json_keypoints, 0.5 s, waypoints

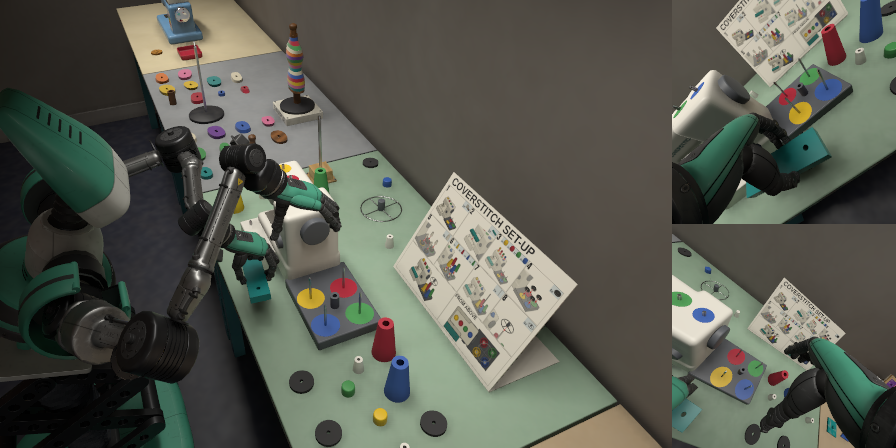R 559 -260 324, 0 0 -100, 100 -1 0, 96, tips 15 -12 123, 21 106 124, 4 106 125, -13 107 122, -28 104 102. L 481 -132 103, 1 0 -100, -100 9 -1, 43, tips 15 -15 124, 24 -72 125, 6 -73 125, -10 -42 56, -22 -41 52. Base. Camera 288 -1046 1008, 31 71 -63, 92 -40 0
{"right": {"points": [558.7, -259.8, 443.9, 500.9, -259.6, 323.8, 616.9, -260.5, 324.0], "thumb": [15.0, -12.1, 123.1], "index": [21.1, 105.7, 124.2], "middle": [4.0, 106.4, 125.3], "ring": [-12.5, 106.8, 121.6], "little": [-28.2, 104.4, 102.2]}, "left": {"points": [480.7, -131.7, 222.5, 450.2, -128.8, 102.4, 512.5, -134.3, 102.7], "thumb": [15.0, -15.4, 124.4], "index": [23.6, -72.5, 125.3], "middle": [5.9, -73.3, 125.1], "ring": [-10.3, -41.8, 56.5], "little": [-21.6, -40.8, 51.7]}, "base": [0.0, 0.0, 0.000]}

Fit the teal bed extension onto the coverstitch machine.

{"right": {"points": [557.9, -259.2, 444.8, 501.0, -259.2, 324.3, 617.0, -259.2, 325.4], "thumb": [14.9, -12.0, 123.1], "index": [21.1, 105.6, 124.2], "middle": [3.9, 106.3, 125.3], "ring": [-12.6, 106.7, 121.6]}, "left": {"points": [502.2, -10.6, 232.5, 478.5, -7.8, 112.6, 526.0, -11.5, 112.5], "thumb": [16.8, -39.4, 119.6], "index": [22.4, -60.0, 122.5], "middle": [6.2, -62.4, 122.2], "ring": [-10.1, -41.7, 56.7], "little": [-21.6, -41.8, 50.6]}, "base": [0.5, -0.1, 0.000]}
